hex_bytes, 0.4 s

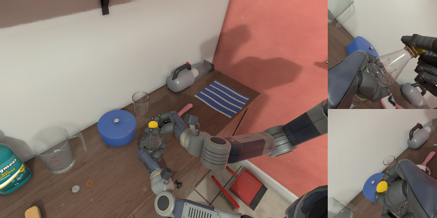R -9 491 418, -89 43 16, 18 0 98, 8, tips 16 26 124, 17 54 124, 6 44 71, -10 40 65, -21 39 58. L 11 587 440, 30 0 95, 95 0 -30, 25, tips 17 -21 123, 21 -65 124, 5 -56 124, -13 -63 121, -28 -74 109. Camera 696, 5 70 71, 100 -7 0

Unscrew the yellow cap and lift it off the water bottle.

8047FD7FF800800800FFF80B8797BE8167A07C47FE8157D08018007DD80980E7DE800800800800800800E64800800800800800800800800800800800800800800800
